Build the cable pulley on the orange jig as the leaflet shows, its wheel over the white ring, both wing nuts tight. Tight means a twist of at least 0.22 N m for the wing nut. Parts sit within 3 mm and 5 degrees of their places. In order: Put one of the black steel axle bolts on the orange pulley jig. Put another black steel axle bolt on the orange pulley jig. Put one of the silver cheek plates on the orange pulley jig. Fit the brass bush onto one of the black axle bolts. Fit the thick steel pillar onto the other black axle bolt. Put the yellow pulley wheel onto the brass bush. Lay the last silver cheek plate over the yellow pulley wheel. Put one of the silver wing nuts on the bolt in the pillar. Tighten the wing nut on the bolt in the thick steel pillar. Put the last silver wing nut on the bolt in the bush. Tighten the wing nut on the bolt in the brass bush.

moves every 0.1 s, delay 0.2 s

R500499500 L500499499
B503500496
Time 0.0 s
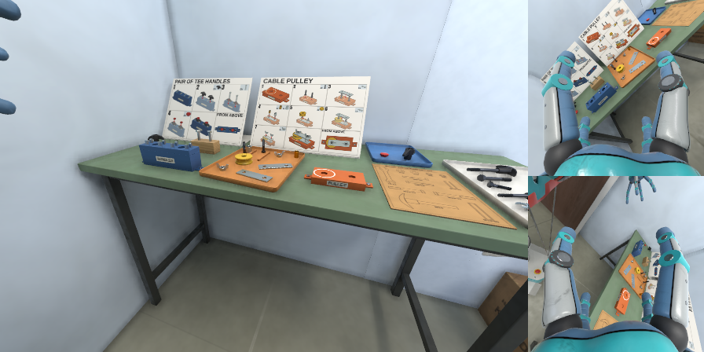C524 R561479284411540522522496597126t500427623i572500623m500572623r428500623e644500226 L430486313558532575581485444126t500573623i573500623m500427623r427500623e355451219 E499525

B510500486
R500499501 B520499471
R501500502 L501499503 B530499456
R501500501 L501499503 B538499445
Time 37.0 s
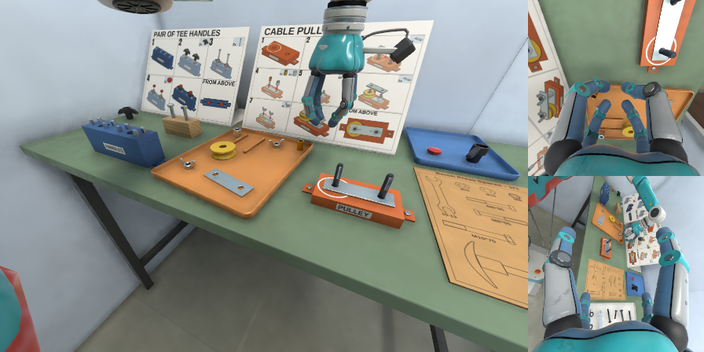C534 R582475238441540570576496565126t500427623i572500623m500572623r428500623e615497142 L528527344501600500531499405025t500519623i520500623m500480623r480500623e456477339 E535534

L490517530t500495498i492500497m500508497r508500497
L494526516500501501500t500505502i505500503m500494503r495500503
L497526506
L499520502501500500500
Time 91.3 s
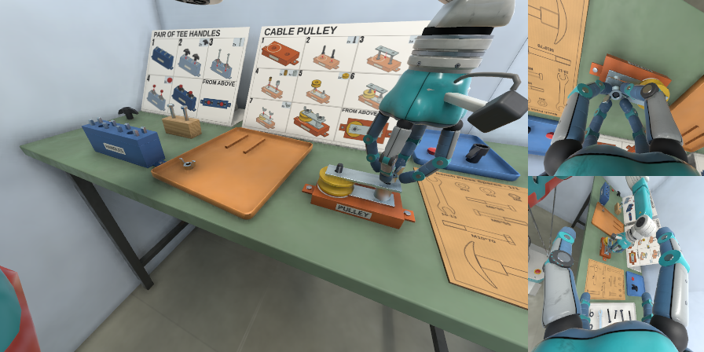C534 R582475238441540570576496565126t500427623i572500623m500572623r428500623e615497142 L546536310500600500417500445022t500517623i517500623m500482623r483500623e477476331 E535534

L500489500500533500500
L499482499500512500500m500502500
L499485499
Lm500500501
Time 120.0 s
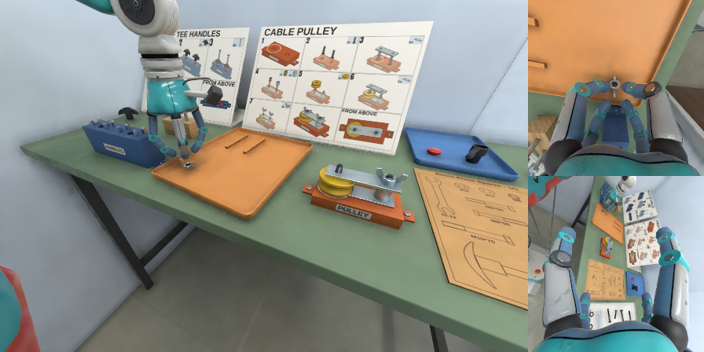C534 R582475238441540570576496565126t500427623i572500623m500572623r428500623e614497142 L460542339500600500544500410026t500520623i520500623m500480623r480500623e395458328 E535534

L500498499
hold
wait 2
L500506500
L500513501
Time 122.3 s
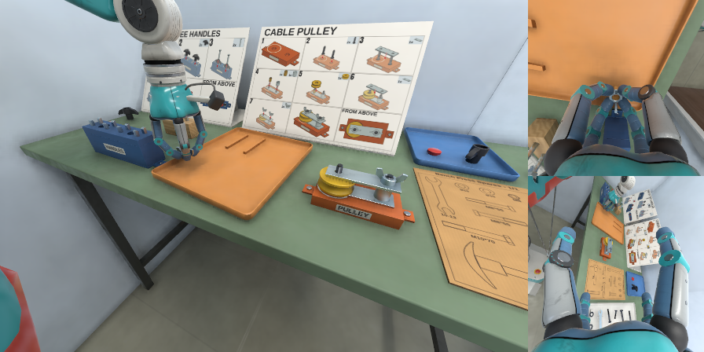C534 R582475238441540570576496565126t500427623i572500623m500572623r428500623e615497142 L461542339500600500544500410013t500513623i514500623m500486623r487500623e396460328 E535534

L506471498500495500500
L515471495500491500500
L530480490499488500500
L543490487499487500500e537505522
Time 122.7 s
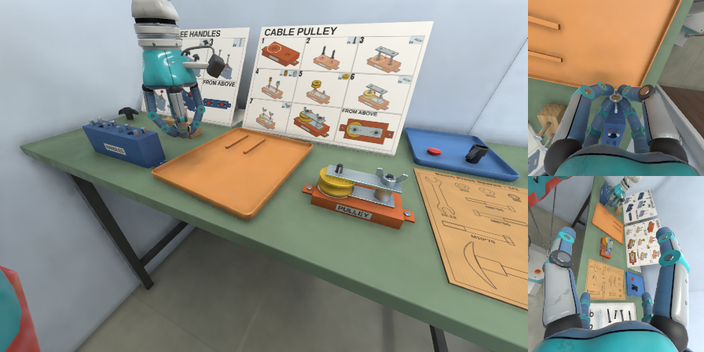C534 R582475238441540570576496565126t500427623i572500623m500572623r428500623e615497142 L462530339500600500549500413013t500513623i514500623m500486623r487500623e394455326 E535534

L549496485499486500500e546506524
L550497484500485500500e548506521
L550498483500485500500
L550498483499486500500
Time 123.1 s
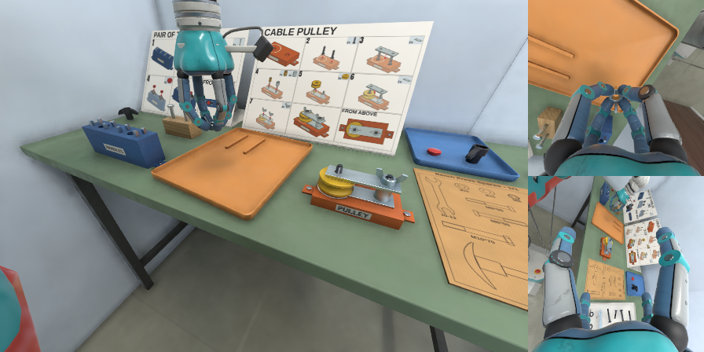C534 R582475238441540570576496565126t500427623i572500623m500572623r428500623e614497141 L481526333500600499565499424013t500513623i514500623m500487623r487500623e407456334 E535534

L550497484499486499500
L550498484500485499500
L550498484500485499500
L549498484500486499500
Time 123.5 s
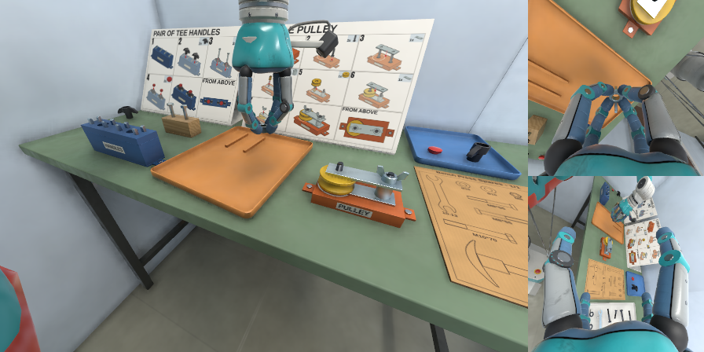C534 R582474238441540570576496565126t500427623i572500623m500572623r428500623e615496142 L500525327500600498578498438013t500513623i514500623m500487623r487500623e429458340 E535534

L547500485500487499500
L542504486500487499500e543503493
L528509490500490499500
L513512495500494499500
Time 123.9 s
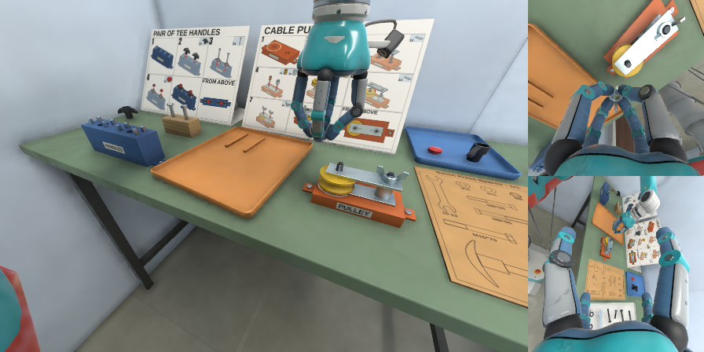C534 R582475238441540570576496565126t500427623i572500623m500572623r428500623e615496142 L523525319502600497591497458013t500513623i514500623m500487623r487500623e451461340 E535534

L504511498500496500500
L502506499
L501502499500499500500
L500500499
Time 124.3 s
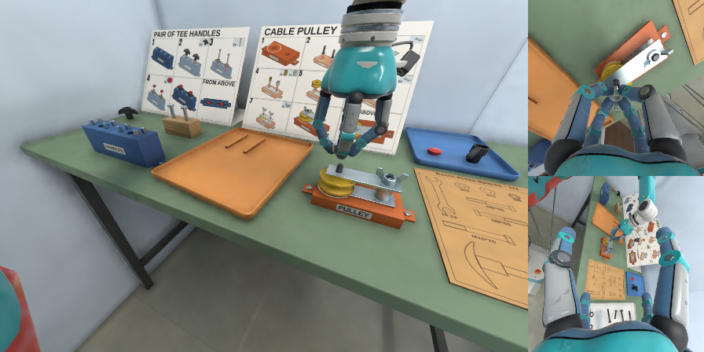C534 R582475238441540570576496565126t500427623i572500623m500572623r428500623e615497142 L530531317502600497594497467013t500513623i514500623m500487623r487500623e460464338 E535534

hold
hold
hold
hold
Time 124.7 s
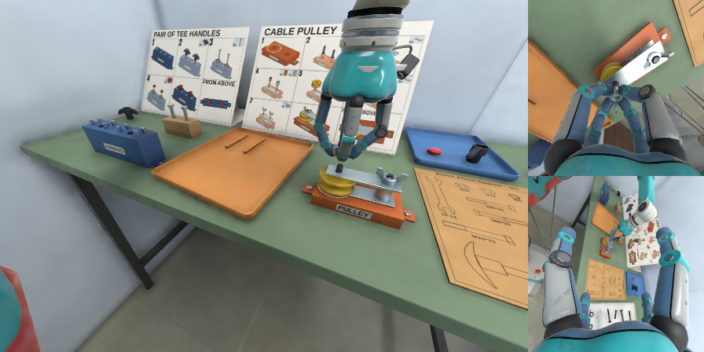C534 R582475238441540570576496565126t500427623i572500623m500572623r428500623e615497142 L530532317502600497594497467013t500513623i514500623m500487623r487500623e460465338 E535534

hold
L500502499501500499500
L500506499502500499500
L500507499
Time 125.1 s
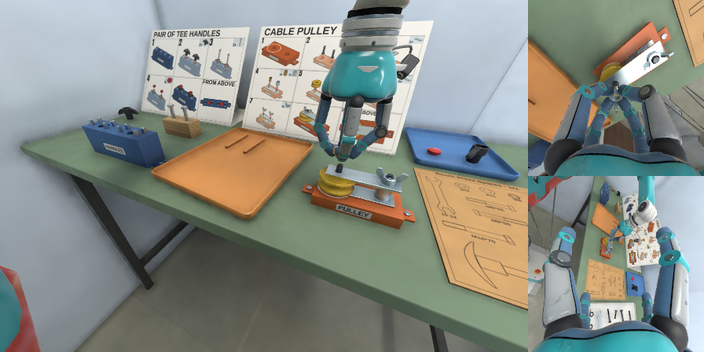C534 R582475238441540570576496565126t500427623i572500623m500572623r428500623e615497142 L530532317502600497594497467013t500513623i514500623m500487623r487500623e460465338 E535534

L501506499
L500505499
L499504500
L499503500
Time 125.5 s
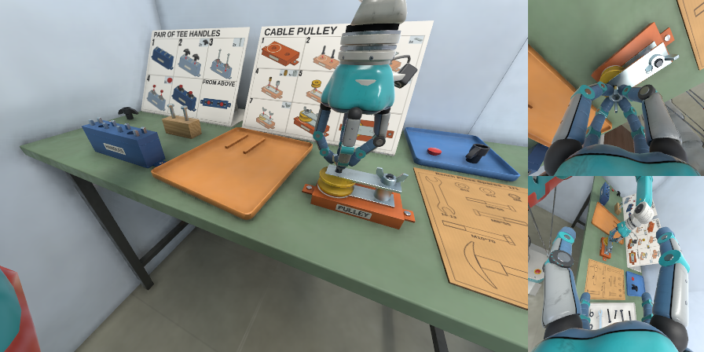C534 R582475238441540570576496565126t500427623i572500623m500572623r428500623e615497142 L530535317503600499594497467013t500513623i514500623m500487623r487500623e461466338 E535534

L500502500
L500501499501500500500
hold
hold
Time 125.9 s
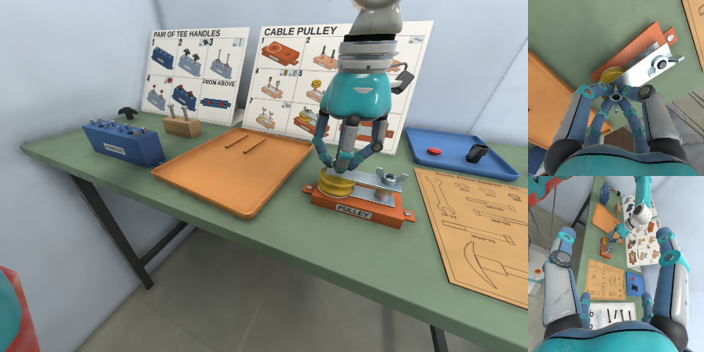C534 R582475238441540570576496565126t500427623i572500623m500572623r428500623e615497142 L530537317503600499594497467013t500513623i513500623m500487623r487500623e461468338 E535534

hold
hold
L500497500500505501500t500495497i494500497m500507497r506500497
L500496500501512503500t500499500i499500500m500501500r501500500
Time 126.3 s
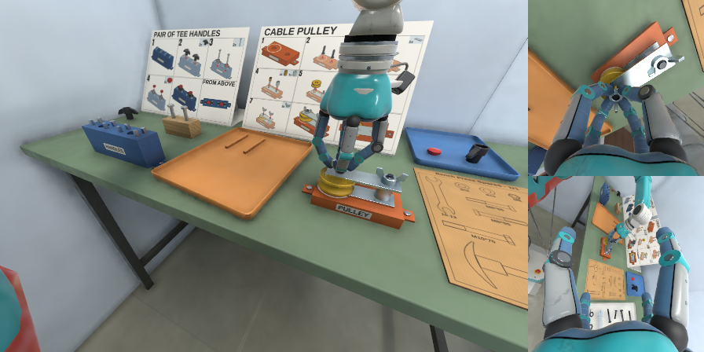C534 R582475238441540570576496565126t500427623i572500623m500572623r428500623e615497142 L530537317503600499594497467013t500513623i514500623m500487623r487500623e461467338 E535534

L500497500501528502500t500501500i501500500m500499500r499500500
L500497500500544501500t500502500i502500500m500498500r498500500
L499498500500551500500
L499498500500552500500
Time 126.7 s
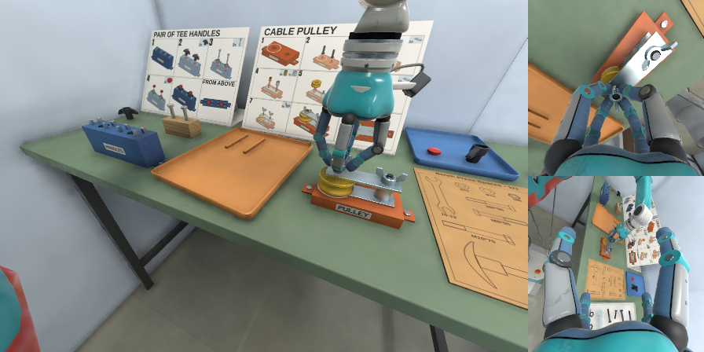C534 R582475238441540570576497565126t500427623i572500623m500572623r428500623e614497142 L530536317500600500580500440017t500515624i515500623m500485624r485500623e462467338 E535534

L499499500500552500500r500500499
L499499500500553500500
L500499500500553500500i500500499
L500498500500553500500
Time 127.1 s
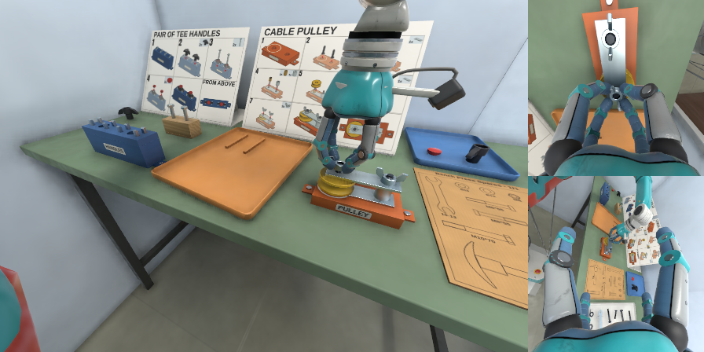C534 R582475238441540570576496565126t500427623i572500623m500572623r428500623e615497142 L530536317500600500516500401019t500516623i516500623m500484623r483500623e462467338 E535534

L500498500500552500500
L499498500500552500500
L499499499500553501500
L500499499500553501500
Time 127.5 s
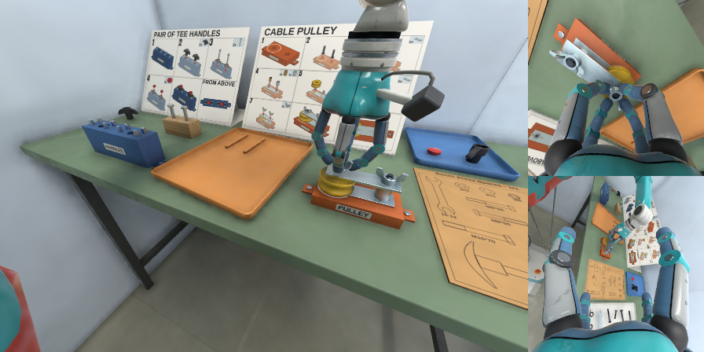C534 R582475238441540570576496565126t500427623i572500623m500572623r428500623e615497142 L530536317501600500441501419019t500516623i517500622m500484623r483500623e462467338 E535534

L500498499499553500500r501500500
L500497499499549500500
L499488500500531500500
L500480500
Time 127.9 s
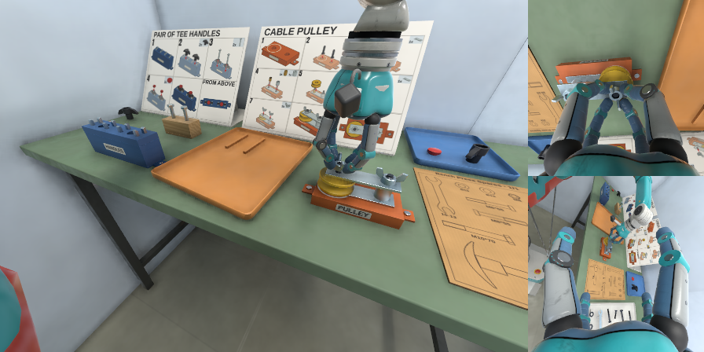C534 R582475238441540570576496565126t500427623i572500623m500572623r428500623e615497142 L530536317500600500401500484019t500516623i517500623m500484623r483500623e462467338 E535534

L499484499500502500500i498500500e499488500
L499494499t500501500
Li500500501m500499500
Lr499500501
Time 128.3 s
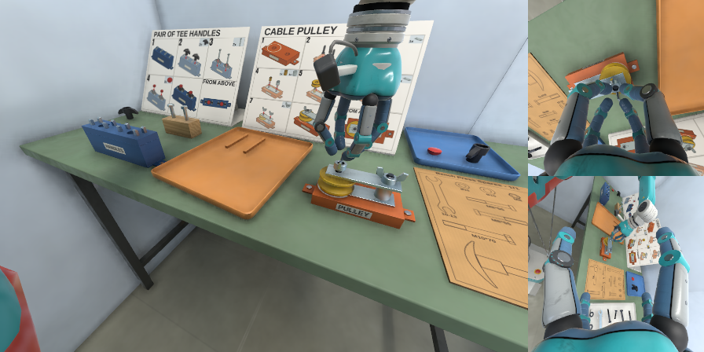C534 R582475238441540570576496565126t500427623i572500623m500572623r428500623e615496142 L530530317500600500400500502019t500516623i516500623m500484623r484500623e462464338 E535534

L500498499500496500500r499500500
L500499499500477500500r499500500
L500499499501456500500
L499499500501447500500
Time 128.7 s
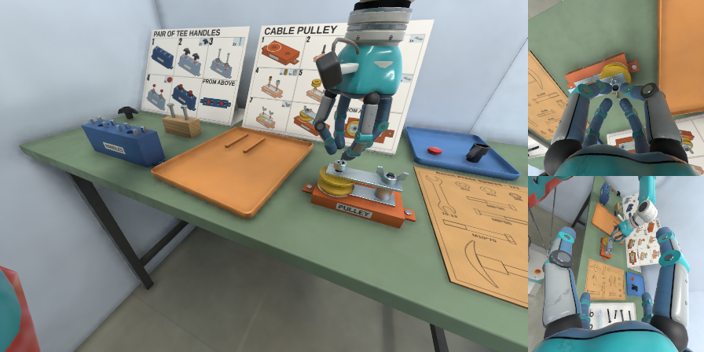C534 R582475238441540570576496565126t500427623i572500623m500572623r428500623e615496142 L530530317500600500400500496020t500517623i517500623m500483623r483500623e462463338 E535534

L499498500500445500500
L499498500500444499500
L500499499500444500500
L500499499500444500500
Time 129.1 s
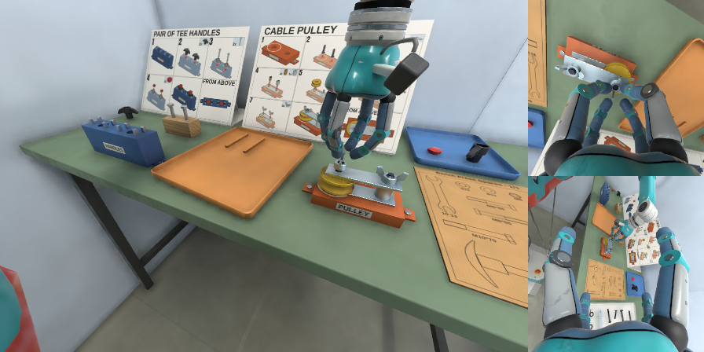C534 R582475238441540570576496565126t500427623i572500623m500572623r428500623e615496142 L530530317500600500432500426021t500517623i517500623m500483623r483500623e462463338 E535534

L500499499501445500500e502495499
L499499500501444500500
R499499499 L499498500500444499500
L499499500500444499500
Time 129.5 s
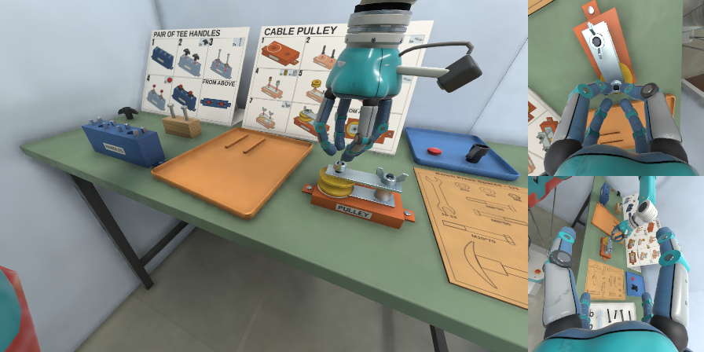C534 R582475238441540570576496565126t500427623i572500623m500572623r428500623e615497142 L530531317500600500508500400021t500517623i517500623m500483623r483500623e462463338 E535534

L500498500501445500500
L500499499501445500500
L500499499500444500500
L499499499500444500500e501496500
